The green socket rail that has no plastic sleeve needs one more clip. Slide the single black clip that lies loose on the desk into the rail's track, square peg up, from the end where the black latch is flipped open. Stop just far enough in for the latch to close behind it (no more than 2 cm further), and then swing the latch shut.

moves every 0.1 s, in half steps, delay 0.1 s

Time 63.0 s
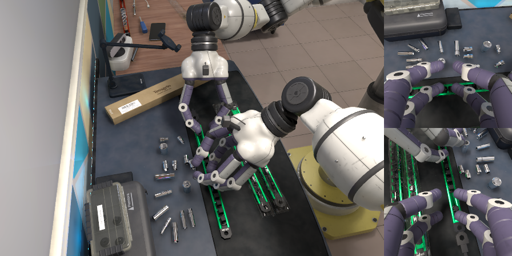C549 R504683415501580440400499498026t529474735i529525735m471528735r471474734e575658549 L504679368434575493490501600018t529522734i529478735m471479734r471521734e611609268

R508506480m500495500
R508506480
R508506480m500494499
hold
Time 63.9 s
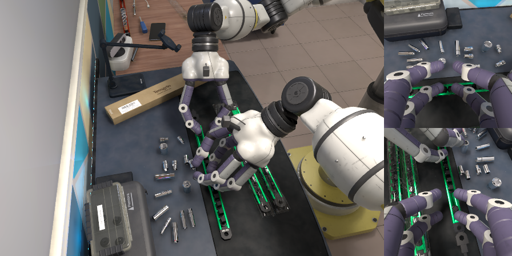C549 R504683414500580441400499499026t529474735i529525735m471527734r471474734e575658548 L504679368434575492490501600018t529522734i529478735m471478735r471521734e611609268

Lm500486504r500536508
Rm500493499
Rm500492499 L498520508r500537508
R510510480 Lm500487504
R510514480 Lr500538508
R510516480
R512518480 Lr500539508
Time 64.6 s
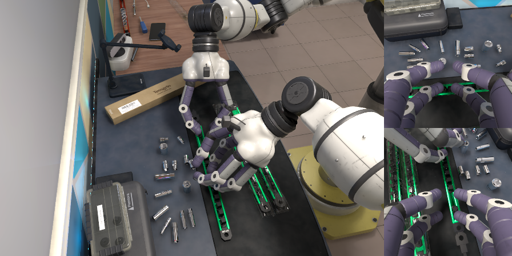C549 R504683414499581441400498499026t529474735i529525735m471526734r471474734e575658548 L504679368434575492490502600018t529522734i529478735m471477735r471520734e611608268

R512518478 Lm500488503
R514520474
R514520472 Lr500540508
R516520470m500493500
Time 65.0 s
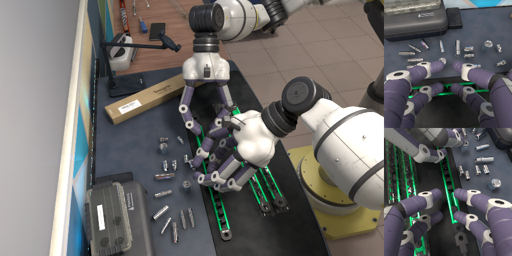C549 R504683413498581441400497499026t529474735i529525735m471526734r471474734e575658548 L504679368434575492490502600018t529522734i529478735m471477735r471520734e611608268

Lm500489503r500541508
L496520510
Lm500490503r500542508
Rm500494501 Lm500491503r500543508
hold
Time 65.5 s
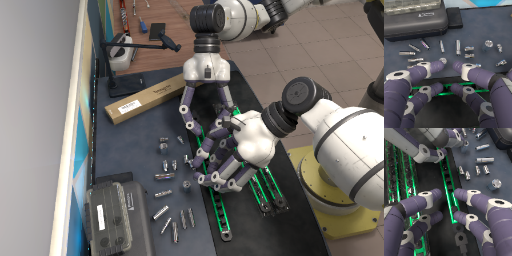C549 R504683413498581442400497500026t529474735i529525735m471525734r471474734e575658547 L504679367434575492490502600018t529522734i529478735m471476735r471519734e611608268

R512518478e514516484 Lr500544508
R512518482 Lm500492503r500545508
R510516486m500494501
R508516490m500494501 Lm500493503r500545508
R504516492 L498520510r500546508
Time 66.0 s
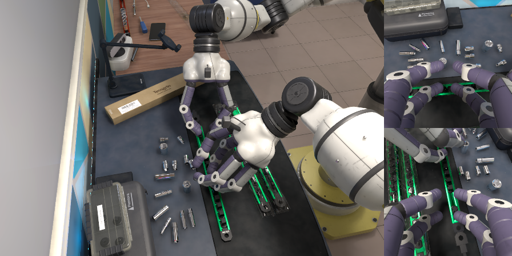C549 R505683413498581441400497499026t529474735i529525735m471526734r471474734e576658547 L504679367434575492490502600018t529522734i529478735m471477735r471519734e612608268

R504514496
R502514500 Lr500546508
R500512504 Lr500546508
R500512506 Lm500493503r500546508
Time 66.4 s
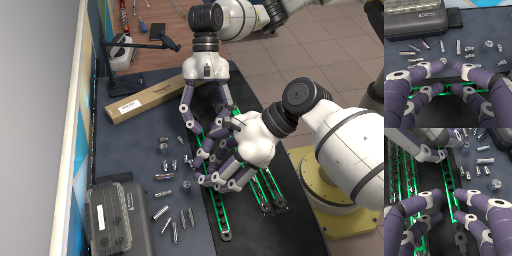C549 R504683414499580440400497498026t529474735i529525735m471525736r471474734e576659548 L504679367434575492490502600018t529522734i529478735m471478735r471520734e612608268

R498510506m500496499 Lm500492504r500546508
R498506506
R498504506m500498499
R498502506
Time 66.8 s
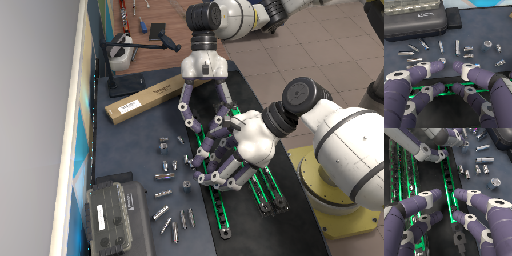C549 R504683415501579439400498497026t529474735i529525735m471523735r471474734e576659549 L504679368434575493491501600018t529522734i529478735m471481735r471523735e612608268

R498502506m500499499 Lm500487504r500542507
Rm500500499 Lm500485504r500540507
L498522504m500484504r500538507
Rm500500499 Lm500483504r500537507
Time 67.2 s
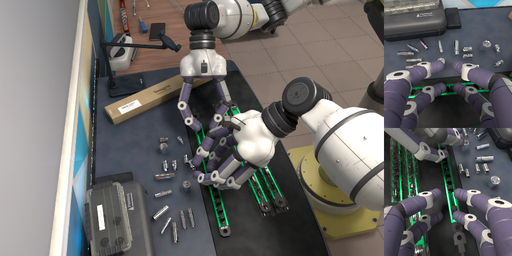C549 R504683417502579439400500497026t529474735i529525735m471523735r471474734e575659550 L504679368434575494491501600018t529522734i529478735m471483734r471526736e612608268

Rm500500499 Lm500482504r500536506
Rm500500499 Lm500481504r500535506
R500500502m500501500 Lm500481505r500534506
R502500506 Lm500481505r500533506
R504502506 Lr500532506
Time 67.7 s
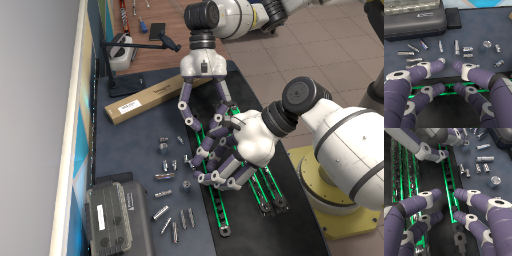C549 R504682417502579439400500496026t529474735i529525735m471525734r471474734e575659550 L504679368434575493491501600018t529522734i529478735m471481733r471527736e611608268

R504504504 Lm500481506r500531506
R504504500 Lm500480506r500529506
R504502500 Lr500528506
Lm500480506r500527506
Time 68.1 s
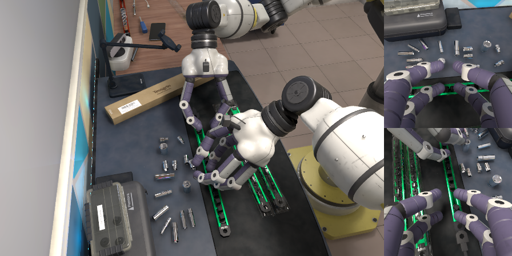C549 R505683418502579439400500497026t529474735i529525735m471527734r471474734e576659551 L504678368434575493490501600018t529522734i529478735m471480733r471527736e611608268

Rm500499500 Lm500479506
Rm500498500 Lm500479507r500526506
Lr500525506
Lm500479507r500524505
R496498504498504500500m500497499 Lm500478507r500523505
R494492512498508500500 Lr500522505
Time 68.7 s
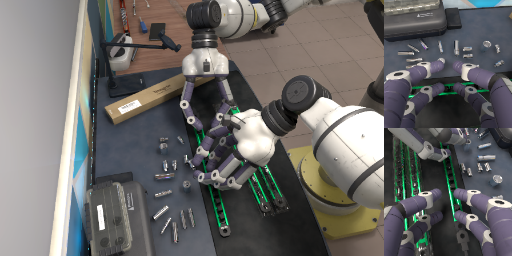C549 R505682418502579439400500497026t529474735i529525735m471527735r471474734e576659552 L504678369434575492490502600018t529522734i529478735m471480734r471526736e611608268

R490484526498518500500e510518522
R486478538496526500500m500501500e516526532 Lm500478507r500521505
R483478554496532500500m500501500e521530546 Lr500520505
R479478570496536500500e525530556 Lm500477507r500519504
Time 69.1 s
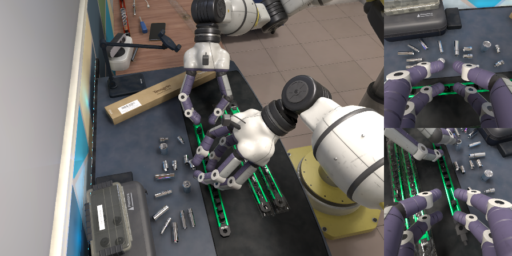C549 R504679422494578438400499509026t529474735i529525735m471525734r471474734e578663556 L504678369434575492490502600018t529522734i529478735m471479734r471526736e610609269

R481486572496534500500e527530556
R483496568496528500500e527528550 Lr500518504
R487502550496520498500 Lr500517504
R492502530498512498500
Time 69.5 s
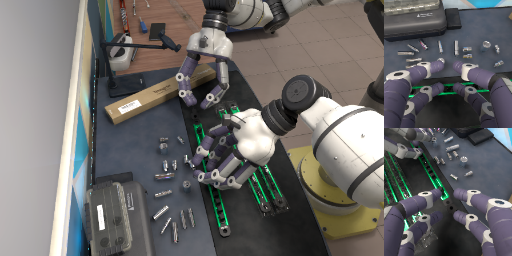C549 R499675437478576439406499533026t529474735i529525735m471526734r471474734e584669568 L504678369434574492490501599018t529522734i529478735m471478735r471525736e610609269

R496500512 Lr500516504
hold
Lr500515503
Lr500514503
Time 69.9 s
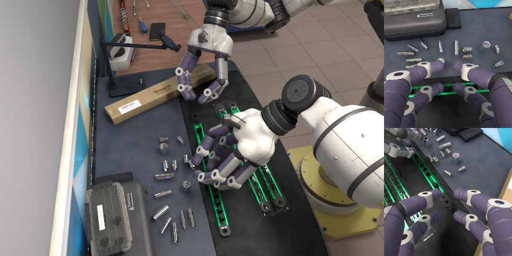C549 R498675442475575439408500538026t529474735i529525735m471526734r471474734e585671570 L504678369434574492490501599018t529522734i529478735m471478735r471525736e610609269

R498504500 Lr500513503
R498512500 L498524498m500479506
R498520500 Lr500512503
R498528502 Lr500511503
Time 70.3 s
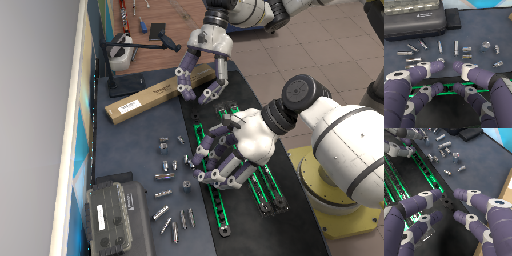C549 R498676442475575439407500538026t529474735i529525735m471526734r471474734e585671571 L504678369434575493490501599018t529522734i529478735m471477735r471525736e610609269

R496532504 Lm500480506r500510503
R496532504 Lm500481506
R498526500e512514500 Lm500481505r500509502
R500518496 Lr500508502
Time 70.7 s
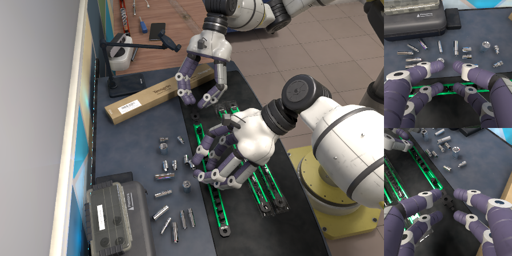C549 R498681442475576439407500538026t529474735i529525735m471526734r471474734e587673572 L504678369434575493490501599018t529522734i529478735m471477735r471525736e610609269

R500514494 Lm500482505
R500508490 Lr500507502
R502504486 Lm500483505r500506502
R502496486
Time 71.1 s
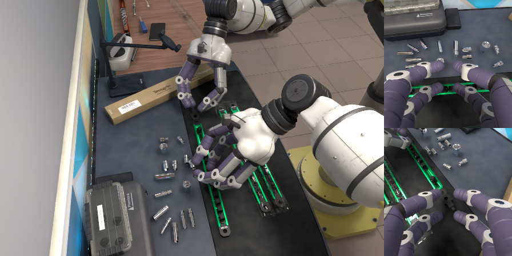C549 R498684441475575439407500538026t529474735i529525735m471526734r471474734e588674571 L504678369434575492490501599018t529522734i529478735m471476735r471525735e610609269

R500490490 Lm500484505r500505502
R502482488
R504480482 Lr500504502
R504480472 Lm500485504
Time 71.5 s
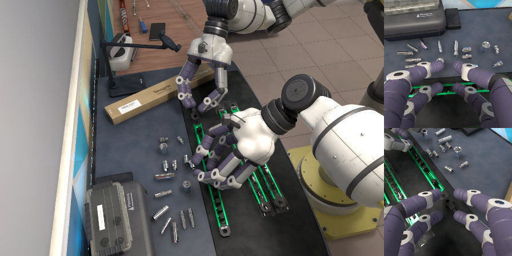C549 R498682439475576440408500538026t529474735i529525735m471526734r471474734e587673570 L504678369434574492490501599018t529522734i529478735m471476735r471524735e610609269

R505482462e492494468 Lm500486504r500504502
R507486456m500498501
R507492456 Lm500487504r500504501
R503492460 Lm500487504r500503501
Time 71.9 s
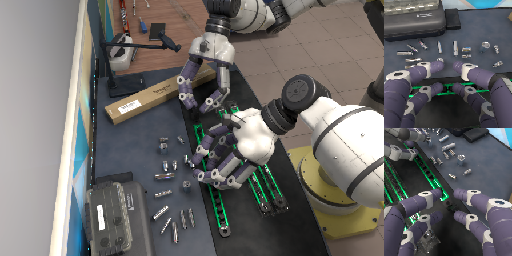C549 R500678433475576440407500538026t529474735i529525735m471526734r471474734e585671564 L504678369434574493490501599018t529522734i529478735m471476735r471524735e610609269

R506496462 Lm500488504
R507500460e500502470
R507504460 Lm500489504r500502501
R506512462
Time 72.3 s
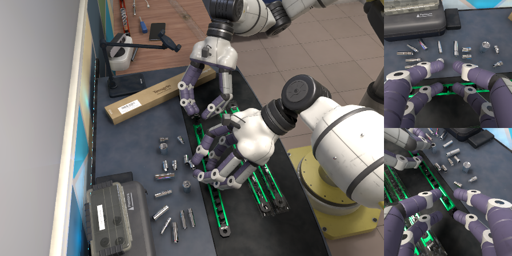C549 R501677425475576439407500538026t529474735i529525735m471526735r471474734e583670558 L504678369434574493490501599018t529522734i529478735m471476735r471523735e610609269

R504518464
R504520474 Lm500490504r500501501
R502520486 Lr500501500
R500520494
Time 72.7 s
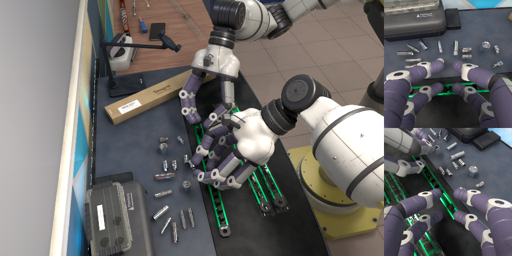C549 R502680418475576440407500538026t529474735i529525735m471525735r471474734e584670554 L504678369434574492490501599018t529522734i529478735m471477735r471523735e610609269

R500520496 Lm500491503
R500524496m500501500e512514496 Lr500501500
R500528496
Rm500502501
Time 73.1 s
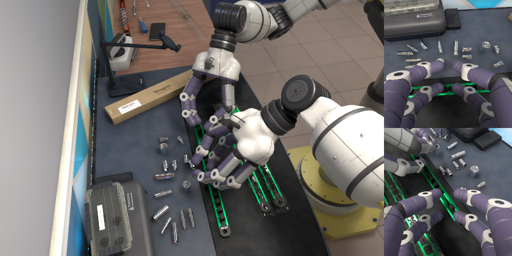C549 R502681417474575440407499538026t529474735i529525735m471524734r471474734e585671553 L504678369433574492490501599018t529522734i529478735m471477735r471522735e610609269

Rm500503502 Lr500500501
R502524498 Lm500491503
Rm500504503
hold
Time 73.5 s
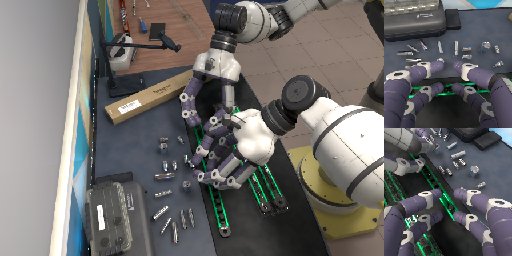C549 R502682417474575440407498538026t529474735i529525735m471524733r471474734e585671553 L504678369433574492490501599018t529522734i529478735m471477735r471522735e610609269

R500524498m500504504
R500528498
R500530498 Lm500492503
R498534498m500505504 Lr500500499
R498536498
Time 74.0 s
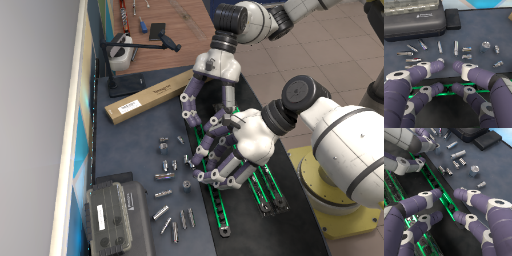C549 R502682417474576440407498538026t529474735i529525735m471524733r471474734e585672553 L504678369433574492490501599018t529522734i529478735m471477735r471522735e610609269

R498538498m500506504
R500540498m500508505 Lm500493503
R500542498 Lr500499500
Rm500509505
Rm500510505
Rm500511506
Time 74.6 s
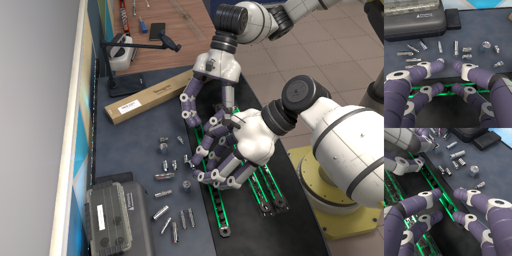C549 R502682417473575440408497538026t529474735i529525735m471523733r471474734e585671554 L504678369433574492490501599018t529522734i529478735m471478735r471522734e610609269

R500540498
R500538498m500512506 L500514496
R500536498m500513506 L500504496
R500534498 L500494496
R500530500m500514507 L498480496m500493503
R500524498m500514507 L498464498m500496501
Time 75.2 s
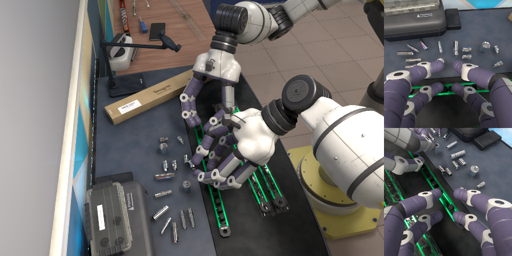C549 R502682417473576440408497538026t529474735i529525735m471523733r471474734e585671553 L504678369433574493490501599018t529522734i529478735m471477736r471522734e611609268

R498518498m500515507 L498452496t500506500i500493500m500498498r500506500
R498508498 L498442484t500518500i500482500m500488497r500518500
R498498498 L496438470t500520500i500480500m500486497r500520500
R498482498e500498494 L496444462m500488499
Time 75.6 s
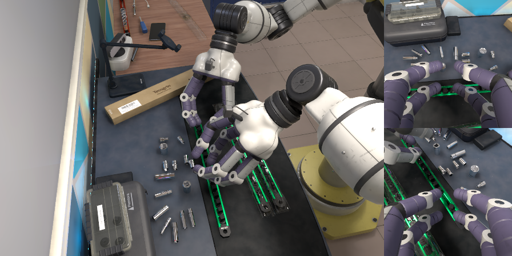C549 R502681417474576441408498538026t529474735i529525735m471526736r471474734e584671553 L504668367433574493490500599031t529529734i529472735m471469736r471527734e612605267

R498466502m500509501e494492494 L495448458
R506448510m500494496e490486500 L498462466
R516442520t500495500i500505500m500494495r500495500e488484510 L498476478
R530438538t500483500i500517500m500506496r500483500e492490526 L498490490
